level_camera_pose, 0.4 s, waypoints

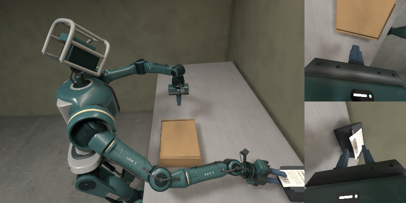R 444 748 463, 94 34 -8, 34 -94 -1, 40. L 88 641 906, 0 100 1, -100 0 9, 0. Base. Camera 828, -6 56 83, 99 11 0
R611687366594534492534406499040 L522660476500600501400500509000 B500500500

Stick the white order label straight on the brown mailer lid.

R612687365593535492534406497000
